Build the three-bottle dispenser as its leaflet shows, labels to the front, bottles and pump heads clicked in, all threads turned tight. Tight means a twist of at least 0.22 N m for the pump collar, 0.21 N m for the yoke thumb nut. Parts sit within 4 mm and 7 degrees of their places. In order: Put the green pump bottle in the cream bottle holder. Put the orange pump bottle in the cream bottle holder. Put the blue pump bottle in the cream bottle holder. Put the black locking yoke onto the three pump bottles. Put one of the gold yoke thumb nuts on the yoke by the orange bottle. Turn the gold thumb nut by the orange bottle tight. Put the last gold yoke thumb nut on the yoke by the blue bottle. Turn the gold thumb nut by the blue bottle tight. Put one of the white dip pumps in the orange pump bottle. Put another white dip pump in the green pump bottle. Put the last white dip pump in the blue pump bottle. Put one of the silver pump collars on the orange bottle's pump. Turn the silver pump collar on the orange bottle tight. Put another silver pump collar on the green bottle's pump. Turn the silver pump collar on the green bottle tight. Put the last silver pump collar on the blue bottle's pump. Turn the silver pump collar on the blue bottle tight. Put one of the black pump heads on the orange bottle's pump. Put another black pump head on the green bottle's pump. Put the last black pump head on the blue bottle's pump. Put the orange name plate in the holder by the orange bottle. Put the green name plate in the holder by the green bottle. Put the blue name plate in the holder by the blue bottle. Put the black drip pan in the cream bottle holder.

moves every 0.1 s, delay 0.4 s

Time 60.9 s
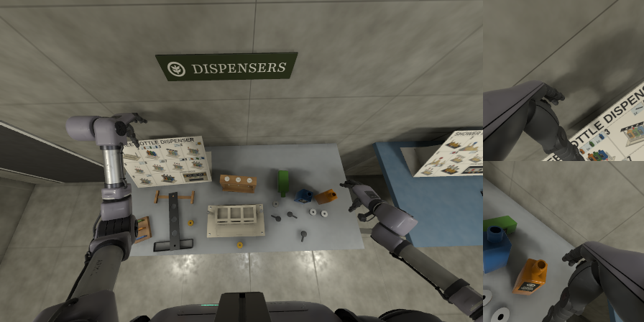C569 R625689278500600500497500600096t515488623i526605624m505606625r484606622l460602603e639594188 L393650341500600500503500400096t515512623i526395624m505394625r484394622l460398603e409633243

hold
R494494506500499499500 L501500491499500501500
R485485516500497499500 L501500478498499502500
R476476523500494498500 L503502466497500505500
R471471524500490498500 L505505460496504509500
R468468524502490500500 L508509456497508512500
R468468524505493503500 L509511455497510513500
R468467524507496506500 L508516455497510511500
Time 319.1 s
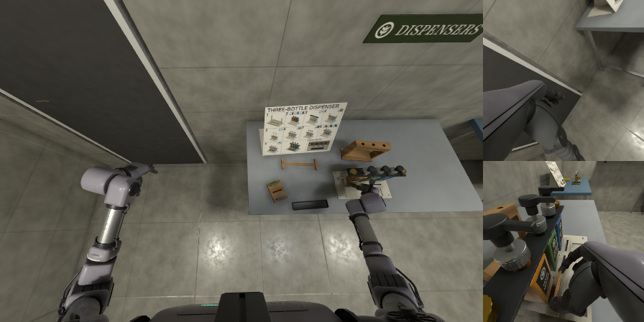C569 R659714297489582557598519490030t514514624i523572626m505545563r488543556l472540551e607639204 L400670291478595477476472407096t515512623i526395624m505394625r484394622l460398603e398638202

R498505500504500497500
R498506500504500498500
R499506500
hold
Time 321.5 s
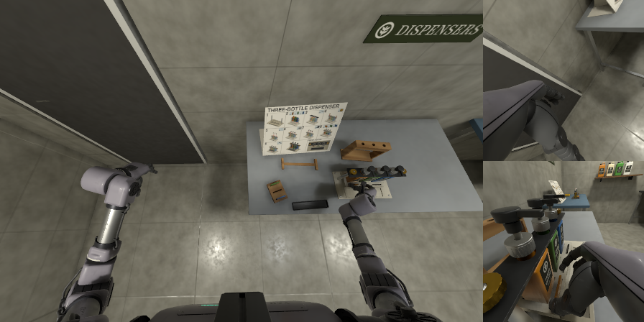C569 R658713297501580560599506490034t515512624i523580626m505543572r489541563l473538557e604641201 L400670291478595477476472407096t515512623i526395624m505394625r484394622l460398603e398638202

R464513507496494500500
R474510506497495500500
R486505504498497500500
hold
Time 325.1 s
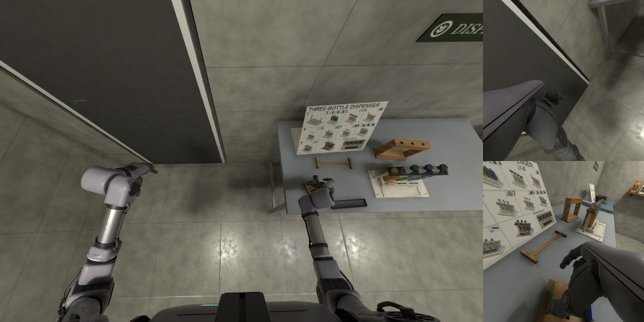C569 R604712300490592537598503521040t515508624i524584626m505543574r489540566l473538559e574651197 L400670291478595477476472407096t515512623i526395624m505394625r484394622l460398603e398638202

hold
hold
R501501500
hold
hold
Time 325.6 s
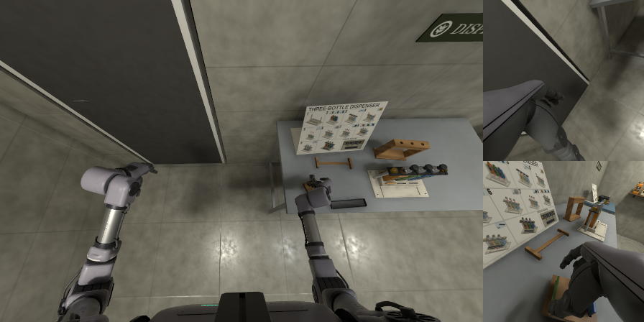C569 R602712301489593536598503522040t515508624i524584626m505543574r489540566l473538559e571652198 L400670291478595477476472407096t515512623i526395624m505394625r484394622l460398603e398638202

hold
R500507501500499500500
R500514501500498500500
R500516500
R500513500500499500500t500502500i500498500
R500508500t500505500i499495500
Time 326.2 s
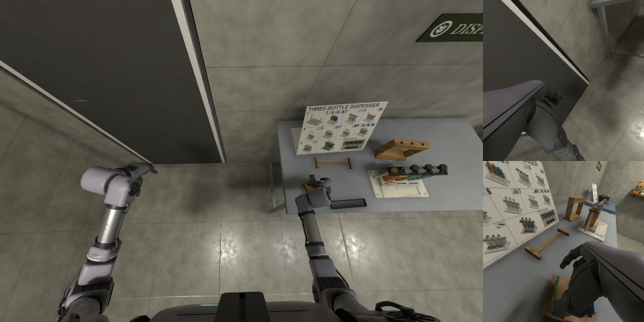C569 R602712301489593536598503522040t515508624i524584626m505543574r489540566l473538559e571652198 L400670291478595477476472407096t515512623i526395624m505394625r484394622l460398603e398638202

Rt500509500i499492500
Rt500510500i499490500
Rt500508500i499495500
Rt501499500
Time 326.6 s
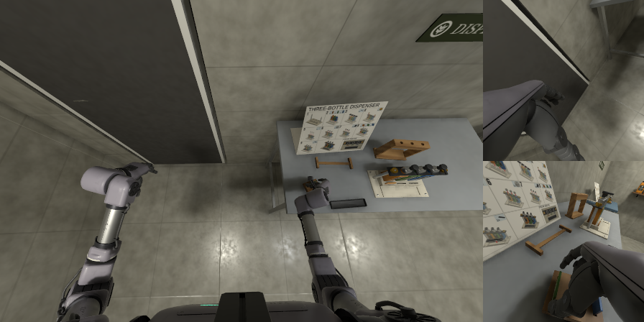C569 R602718301488593535597503524040t515509624i524584626m505543574r489540566l473538559e571652200 L400670291478595477476472407096t515512623i526395624m505394625r484394622l460398603e398638202

Rt501506499i499490498m500500498r500500498l500500499
Rt502514497i499482496m500500497r500500497l500500497
R500499500t501519496i498481495m500500497
R500495500t502522496i499480495m500500497r500500497
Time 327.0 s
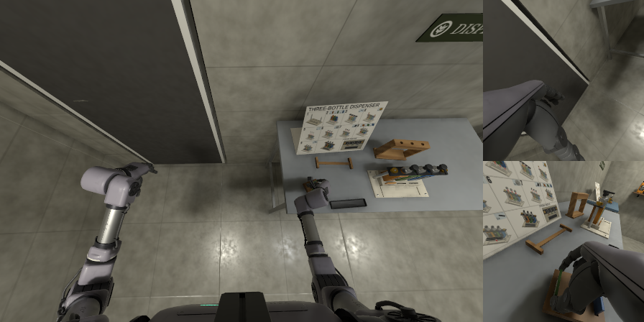C569 R602719301488593536597503524029t514516625i523577626m505543574r489540566l473538559e571652200 L400670291478595477476472407096t515512623i526395624m505394625r484394622l460398603e398638202

R500490500m500500497r500500497l500500498
R500487500m500500497l500500498
R502485499m500500497r500500497l500500498
R513480490502502501500t504521496m500500497l500501498
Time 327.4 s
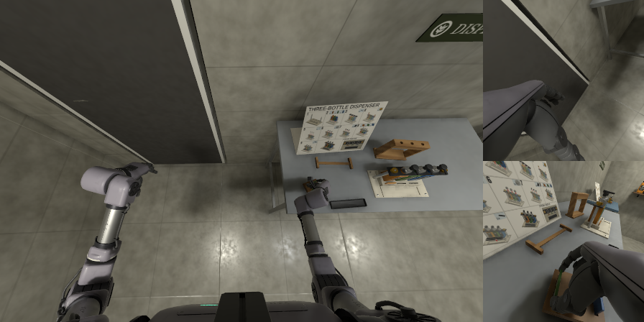C569 R602719301488593535597503524029t515515624i523575625m505543572r489540563l473538557e571652200 L400670291478595477476472407096t515512623i526395624m505394625r484394622l460398603e398638202

R527477478504504503500
R538478468505506504500i498480495m500500497r500501498l500501498
R541481466505507505500
R533487473505506504500
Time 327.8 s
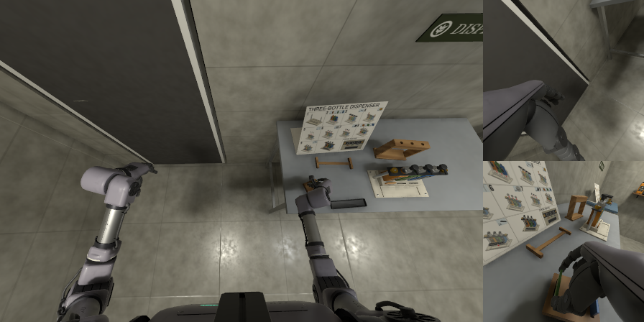C569 R602713301488593536597503524028t513516624i523574625m505543568r489540560l473538555e572652198 L400670291478595477476472407096t515512623i526395624m505394625r484394622l460398603e398638202

R523491482504504503500t504521496m500501498r500501499l500501499
R511496491
hold
R500500500
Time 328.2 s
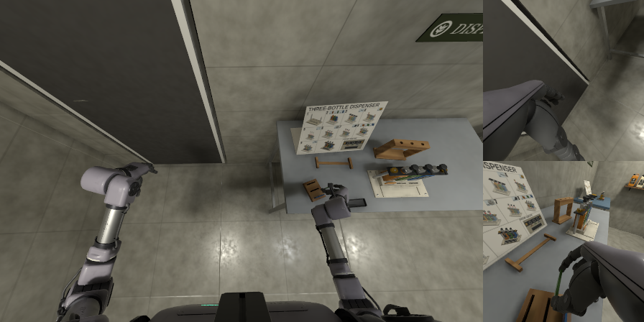C569 R616704289486589543598507516028t513516624i523574625m505544564r488541557l473539552e589645184 L400670291479595477476472407096t515512623i526395624m505394625r484394622l460398603e398637202

hold
B500499500
B500493500
B500482500
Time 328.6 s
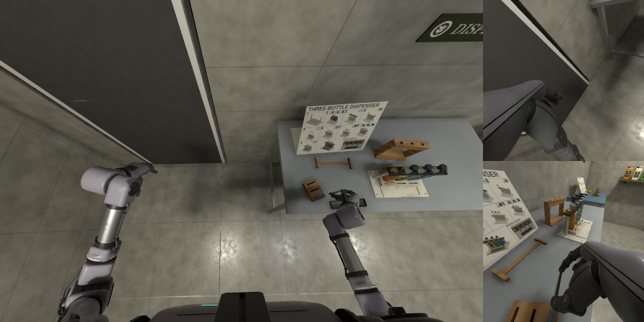C569 R622702284485587546599509513028t514516624i523574625m505545563r488542556l472540551e598639179 L400670291478595477476472407096t515512623i526395624m505394625r484394622l460398603e398638202

B500469500
B500458500
B500449500
B499442500
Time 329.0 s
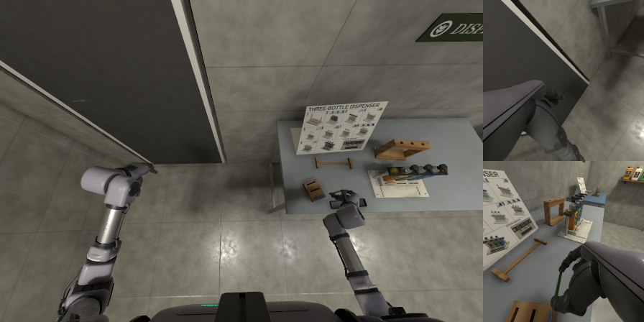C569 R622702284486587546599509513028t514516624i523574625m505545562r488542556l472540551e598639179 L400670291478595477476472407096t515512623i526395624m505394625r484394622l460398603e398638202

B499436500
B500435499
B500437499
B500441500
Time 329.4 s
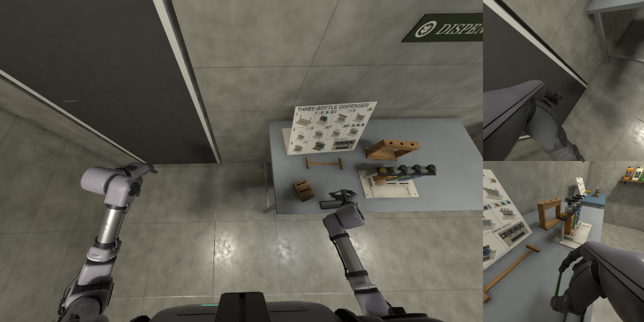C569 R622702284486587546599509513028t514516624i523574625m505545562r488542556l472540551e598639179 L400670291478595477476472407096t515512623i526395624m505394625r484394622l460398603e398638202

B500447500
B500455500
B499464500
B499475500
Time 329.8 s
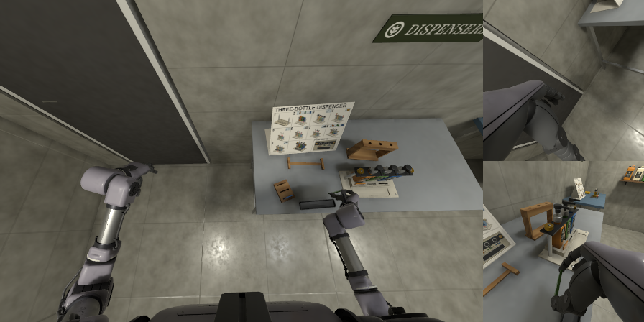C569 R623702284486588546599509513028t514516624i523574625m505545562r488542556l472540551e601639179 L400670291479595477476472407096t515512623i526395624m505394625r484394622l460398603e402638202

Rt505521496r500501499l500501499 B500488500
hold
hold
hold
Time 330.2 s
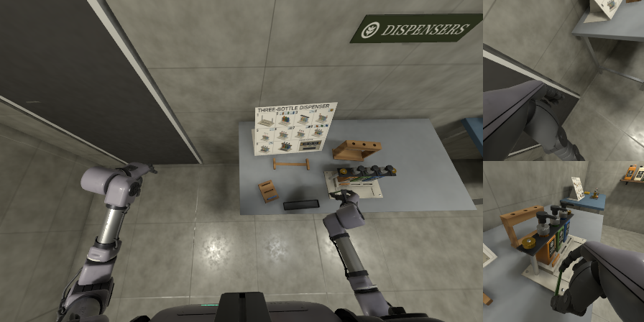C569 R623702285486587546599509513028t514516624i523574625m505545562r488542556l472540551e598639179 L400670291478595477476472407096t515512623i526395624m505394625r484394622l460398603e398638202

hold
hold
hold
R510501503502502501500
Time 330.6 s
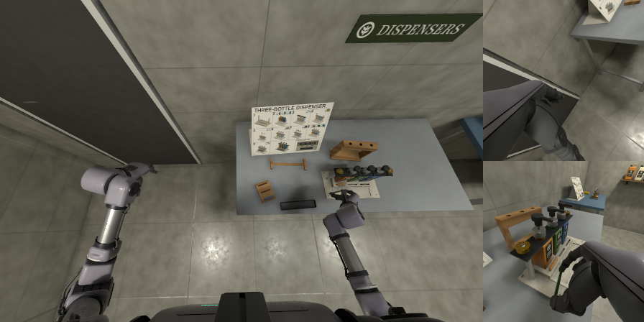C569 R622702284486587546599509513029t515516624i523574625m505545562r488543555l472541551e598639179 L400670291478595477476472407096t515512623i526395624m505394625r484394622l460398603e398638202

R522502506503504502500
R535503510505506504500
R544504513507509505500
R549505514508510505500
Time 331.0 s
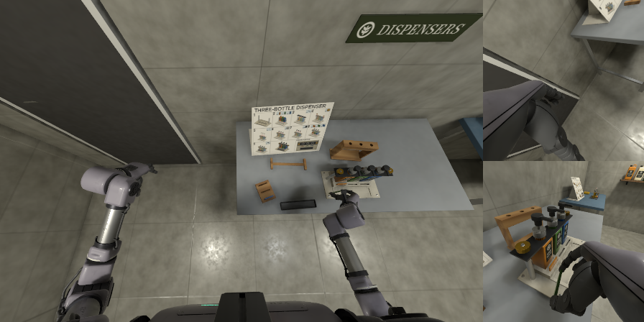C569 R623702285486587547599509513029t515516624i523574625m505545562r488543555l472541551e598639179 L400670291478595477476472407096t515512623i526395624m505394625r484394622l460398603e398638202

R549506515509510504500
R546509514508510504500
R541512512507509503500
R525514507504506502500t502521496
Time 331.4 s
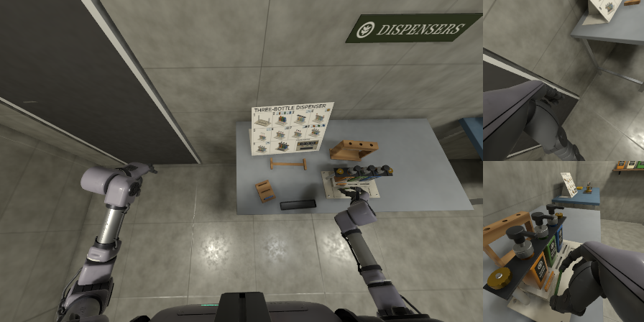C569 R639703290486582555599515503029t515516624i523574625m505545562r488543555l472541551e606636184 L400670291478595477476472407096t515512623i526395624m505394625r484394622l460398603e398638202

R510515503502503501500
R501511501
hold
hold
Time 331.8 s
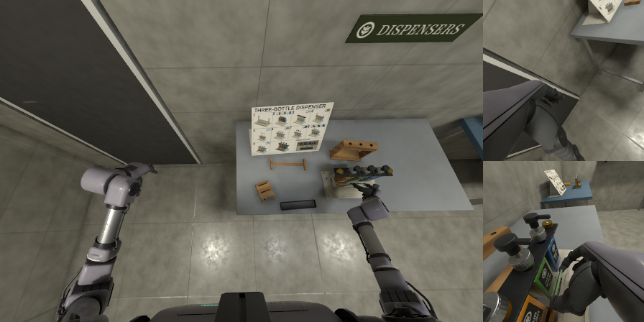C569 R656706295489575565598520494029t515516624i523574625m505545562r488543555l472541551e611635195 L400670291478595477476472407096t515512623i526395624m505394625r484394622l460398603e398638202

hold
hold
hold
R499500499
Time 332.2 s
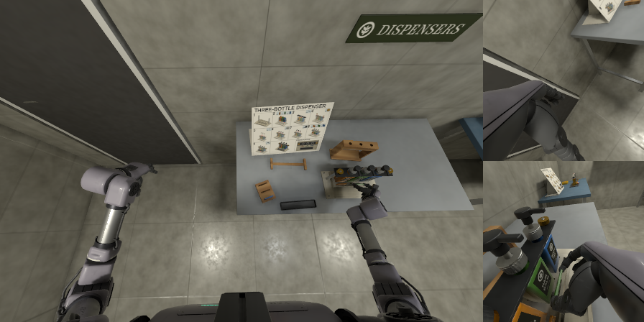C569 R659711296490574567597521491028t514516624i523574625m505545562r488543555l472541551e609637198 L400670291478595477476472407096t515512623i526395624m505394625r484394622l460398603e398638202

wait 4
R500502500
R500505500
R499506500
R500505500
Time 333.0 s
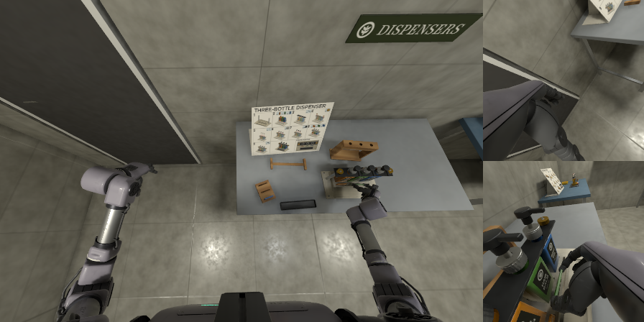C569 R658711296490574567597521491028t514516624i523574625m505545562r488543555l472541551e608637198 L400670291478595477476472407096t515512623i526395624m505394625r484394622l460398603e398638202

R500503500
R500502500
R500502498
R500501496
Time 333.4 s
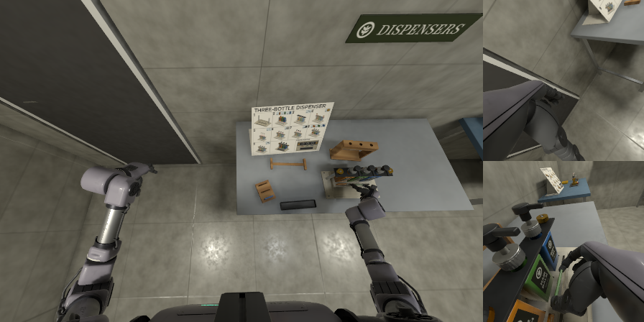C569 R658712296490574567597521491028t514516624i523574625m505545562r488543555l472541551e608638199 L400670291478595477476472407096t515512623i526395624m505394625r484394622l460398603e398638202

R501500497498500499500
R501499501494499499500
R501499506491499500500
R502500507492499500500
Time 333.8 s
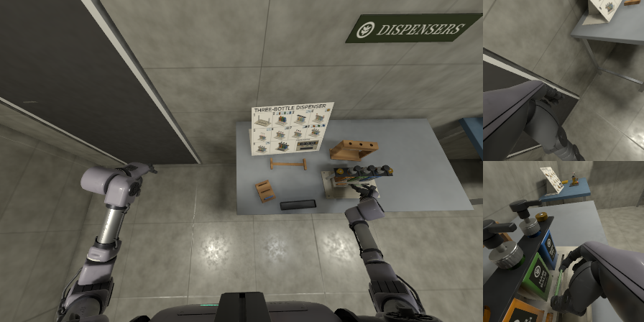C569 R658714295490574567597521491028t514516624i523574625m505545562r488543555l472541551e607638199 L400670291478595477476472407096t515512623i526395624m505394625r484394622l460398603e398638202

R502500506494499500500
R501501505495499500500
R500501506496500499500
R499503504498500496500
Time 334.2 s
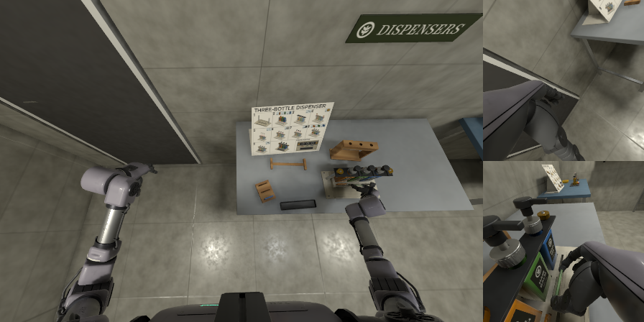C569 R659713296490580560598520491028t514516624i523574625m505545562r488543555l472541551e607638201 L400670291478595477476472407096t515512623i526395624m505394625r484394622l460398603e398638202

R498504502499500493500
R497505500500500492500
R497505501502500493500
R498506500503500495500
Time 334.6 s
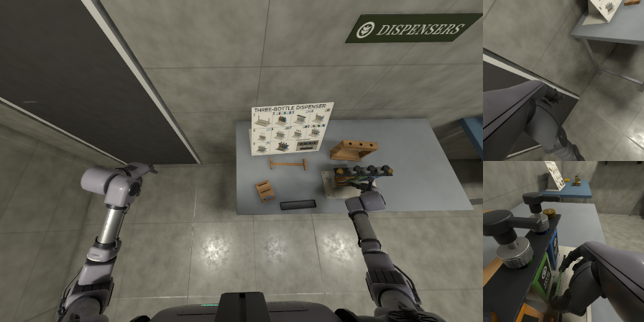C569 R659714298490583554598518490028t514516624i523574625m505545562r488543555l472541551e607639206 L400670291478595477476472407096t515512623i526395624m505394625r484394622l460398603e398638202

R498506500504500497500
R499506500504500498500t505521496
R499505500
R499503500501500500500
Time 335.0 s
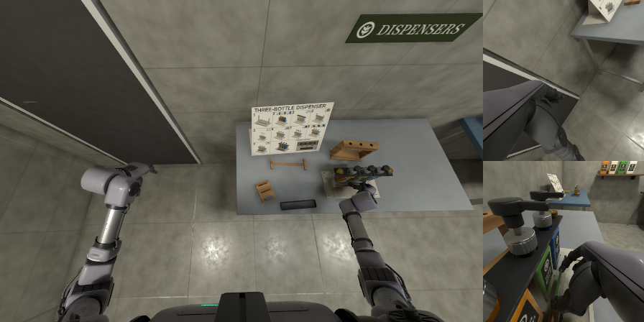C569 R658716298499583555599508490028t514516624i523574625m505545562r488543555l472541551e603641207 L400670291478595477476472407096t515512623i526395624m505394625r484394622l460398603e398638202

hold
hold
hold
Rt502514498i499487498
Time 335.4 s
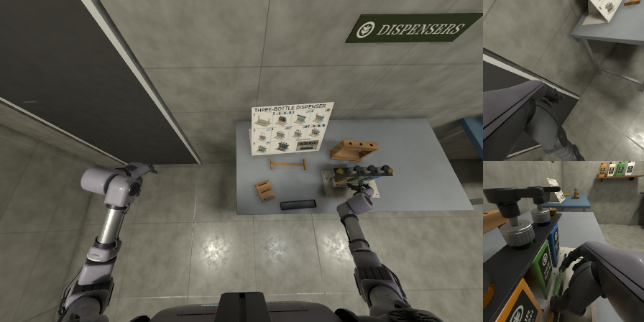C569 R658718298501581558599506491029t515516624i523574625m505545562r488543555l472541551e601643207 L400670291478595477476472407096t515512623i526395624m505394625r484394622l460398603e398638202

Rt501503500i500497500
Rt500499500i500501500
hold
Rt500499500
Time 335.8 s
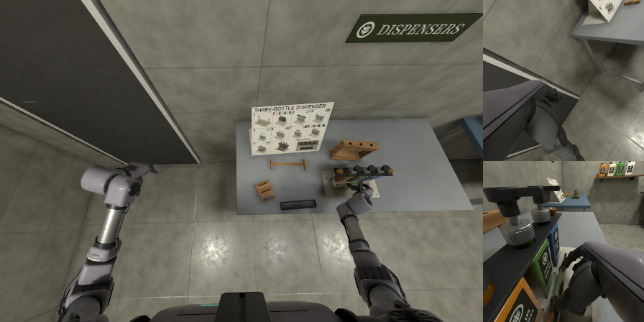C569 R658719298501581559599506491029t515516624i523574625m505545562r488543555l472541551e600643207 L400670291478595477476472407096t515512623i526395624m505394625r484394622l460398603e398638202

Rt500499500i500501500
Rt500497500i500502500
Ri500503500
Rt500499500i500502500m500500501r500499501l500499501
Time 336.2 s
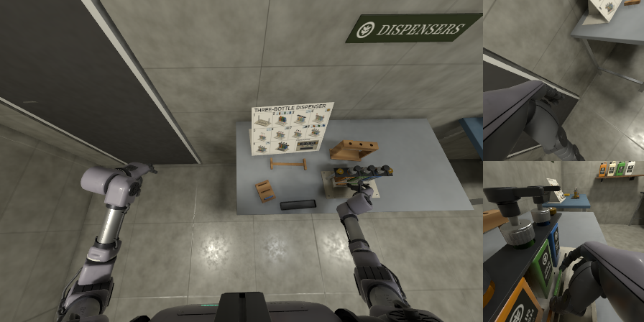C569 R658719298501581559599506491031t515514624i523577626m505545562r488543555l472541551e600643207 L400670291478595477476472407096t515512623i526395624m505394625r484394622l460398603e398638202

hold
R500497500r500500501l500500501
R500489499t500499500
R501479494t500497500i500502500m500499501r500500501l500500501
R502470483t500496500i500505500m500499505r500498505l500498504
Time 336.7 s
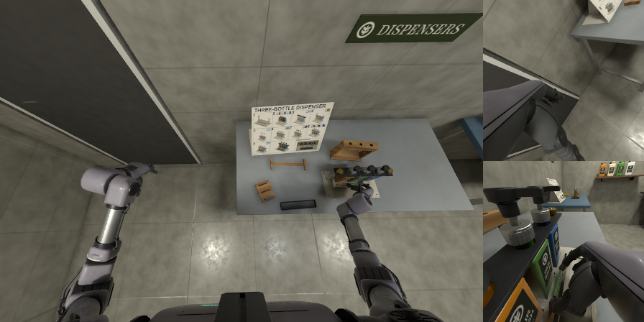C569 R658719298501581559599506491035t515512624i523579626m505545563r488543556l472540551e600643207 L400670291478595477476472407096t515512623i526395624m505394625r484394622l460398603e398638202

R496468476499499500500m500499507r500499505l501498505
R478477480497496500500m500499507r500499506l500498505
R461491489496493500500m500500506r500499505l500499504
R454505494495492500500
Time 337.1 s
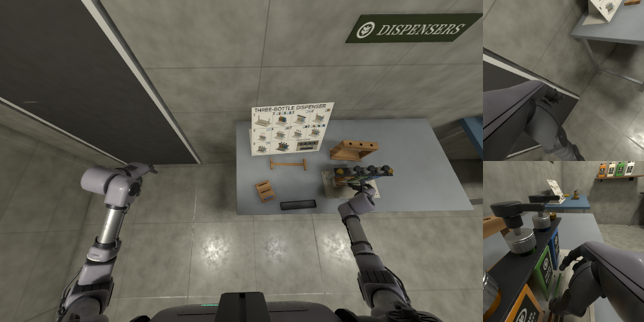C569 R658714298501581559599506491036t515511624i523580626m505544564r488543557l472540552e603641203 L400670291478595477476472407096t515512623i526395624m505394625r484394622l460398603e398638202

R460515495495493500500
R476519497r500500501l500500501
R490517499499498500500
R499509500
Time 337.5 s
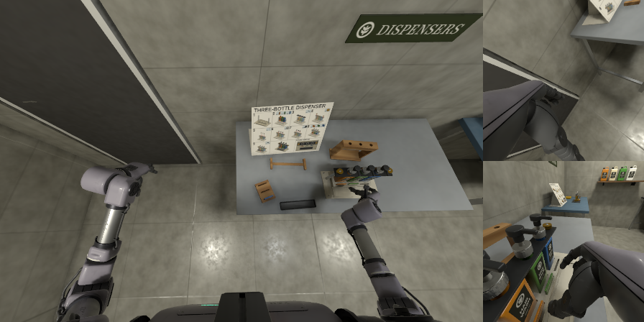C569 R649704290498583556600505496040t515508624i524584626m505543572r489541564l473538558e608636189 L400670291478595477476472407096t515512623i526395624m505394625r484394622l460398603e398638202

hold
hold
hold
R500500500
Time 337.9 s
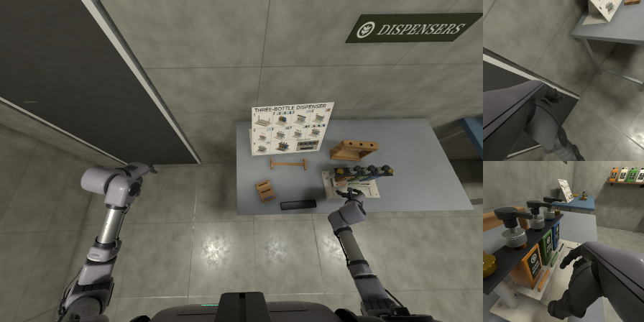C569 R638711288495586551600505501041t515508624i524584626m505543574r489540566l473537559e599641188 L400670291478595477476472407096t515512623i526395624m505394625r484394622l460398603e398638202

B500501500
B500507500
B500517500
B500531500
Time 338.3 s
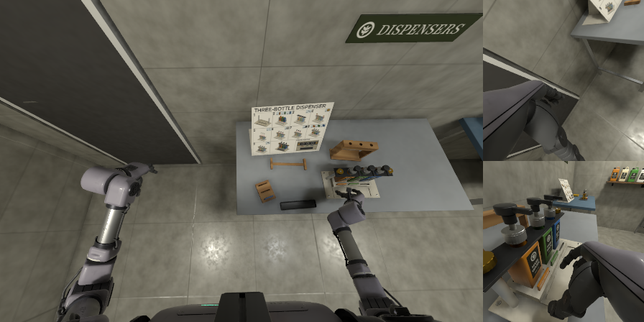C569 R638712288495586551600505502041t515508624i524584626m505543574r489540566l473537560e599641188 L400670291478595477476472407096t515512623i526395624m505394625r484394622l460398603e398638202

B500544500
B500553500
B500559500
B501563500
